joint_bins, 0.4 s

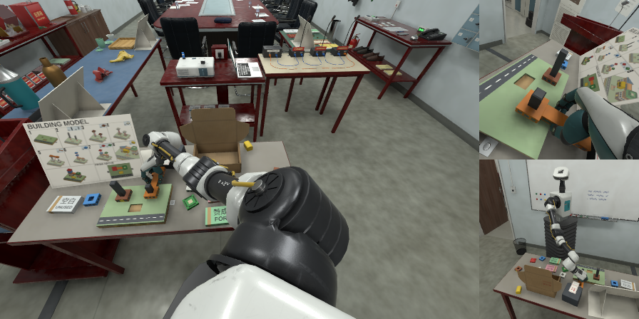R joints 43 22 42 52 -70 -50, 577 -343 44, -10 18 -98, 86 50 1, 22, tips 15 30 124, 23 67 125, 6 67 125, -10 41 57, -21 41 52. Torso joints 426. Base. Head -65 48. Camera 27 -74 729, 28 -60 -75, -90 -43 0

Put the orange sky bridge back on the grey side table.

119 131 156 127 116 145 19 128 127 129 129 129 128 128 128 128 128 130 127 128 128 128 128 128 128 128 128 128
